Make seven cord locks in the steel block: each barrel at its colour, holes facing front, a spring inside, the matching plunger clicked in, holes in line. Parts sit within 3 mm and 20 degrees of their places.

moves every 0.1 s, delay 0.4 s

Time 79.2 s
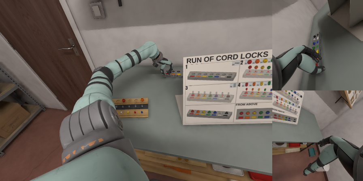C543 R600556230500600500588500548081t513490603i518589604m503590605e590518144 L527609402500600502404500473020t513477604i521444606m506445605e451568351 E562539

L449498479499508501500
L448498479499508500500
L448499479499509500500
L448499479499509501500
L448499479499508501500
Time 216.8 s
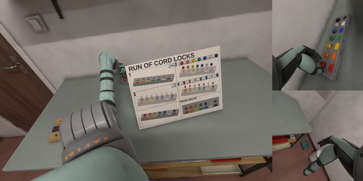C543 R600556230500600500588500547081t513490603i518589604m503590605e590518145 L461614417500600501447501415023t512480605i520444605m505444605e449601333 E562539

L468498455499493500500e480516468
L467498454499493500500e479513466
L467499454499493500500e479510464
L500499500500500500500
L498498500
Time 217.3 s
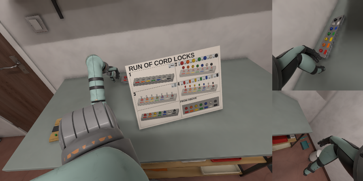C543 R600556230500600500588500547081t513490603i518589604m503590605e591518145 L447608398500600502458501409021t512478605i520444605m505444605e442608322 E562539

hold
hold
hold
hold
hold
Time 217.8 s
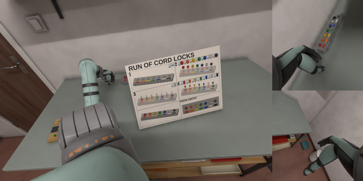C543 R600556230500600500588500547081t513490603i518589604m503590605e590518145 L442607391499600502461502408021t512477605i520444605m505444605e438610315 E562539

hold
hold
hold
hold
hold
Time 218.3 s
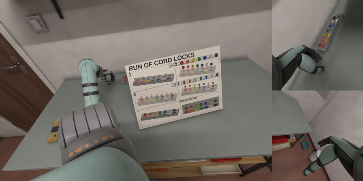C543 R600556230500600500588500547081t513490603i518589604m503590605e591518145 L442607391499600502461502408021t512477605i520444605m505444605e438610316 E562539

hold
hold
hold
hold
hold
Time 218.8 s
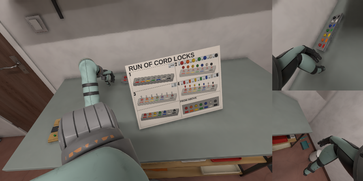C543 R600556230500600500588500547081t513490603i518589604m503590605e591518145 L442607391499600502461501408021t512477605i520444605m505444605e438610316 E562539

hold
hold
hold
hold
hold
